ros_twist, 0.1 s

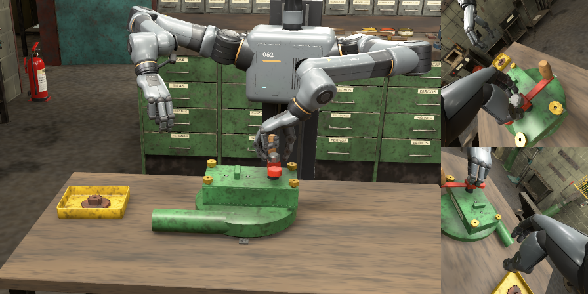R 557 -303 244, 0 0 -100, 82 57 0, 51, tips 17 13 123, 27 80 125, 6 80 125, -13 40 67. L 569 11 184, 0 1 -100, 4 100 1, 36, tips 17 -21 124, 26 -74 125, 6 -72 125, -13 -41 59. Base. Camera 1935 141 763, -91 -18 -38, -20 98 0

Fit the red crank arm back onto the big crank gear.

right_twist: {linear: {x: 0.000, y: 0.000, z: 0.000}, angular: {x: 0.00, y: 0.00, z: 0.00}}
right_gripper: {position: 0.051}
right_thumb: {thumb_x: 0.000, thumb_y: 0.000, thumb_z: 0.000}
right_index: {index_x: 0.000, index_y: 0.000, index_z: 0.000}
right_middle: {middle_x: 0.000, middle_y: 0.000, middle_z: 0.000}
right_ring: {ring_x: 0.000, ring_y: 0.000, ring_z: 0.000}
left_twist: {linear: {x: 0.000, y: 0.000, z: 0.000}, angular: {x: 0.02, y: -0.09, z: 1.68}}
left_gripper: {position: 0.038}
left_thumb: {thumb_x: 0.000, thumb_y: 0.000, thumb_z: 0.000}
left_index: {index_x: -0.005, index_y: 0.022, index_z: 0.001}
left_middle: {middle_x: 0.000, middle_y: 0.017, middle_z: 0.000}
left_ring: {ring_x: 0.002, ring_y: 0.002, ring_z: 0.016}
cmd_vel: {linear: {x: 0.000, y: 0.000}, angular: {z: 0.00}}
